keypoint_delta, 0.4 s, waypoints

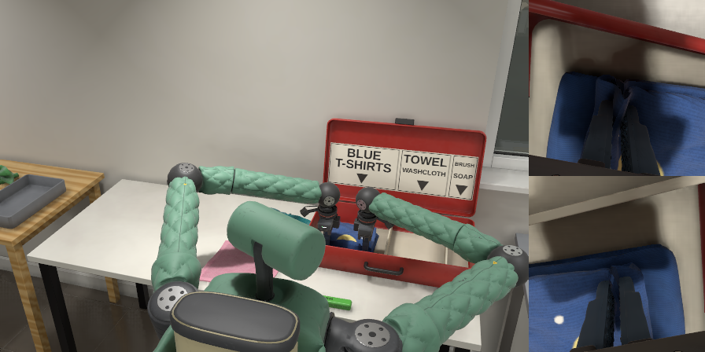R 341 1091 1597, 2 100 8, -31 9 -95, 7. L 206 1092 1643, 3 100 9, 32 -9 94, 9. Base. Camera 1146, -1 44 90, 100 3 0

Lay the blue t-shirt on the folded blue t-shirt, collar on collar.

R498499492508498528490503473 L498499491506498524491503478
